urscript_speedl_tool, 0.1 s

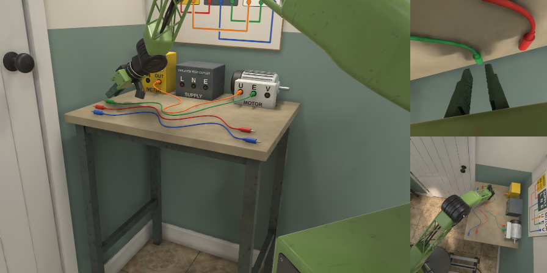R -330 307 1200, -68 66 33, -44 0 -90, 24. Base. Camera 336, 1 35 94, 100 -3 0

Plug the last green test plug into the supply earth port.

speedl(in_tool([0.047, 0.007, 0.047, 0.00, 0.03, -0.03]), a=5)
rq_move(196)
set_base([0.000, 0.000, 0.00])
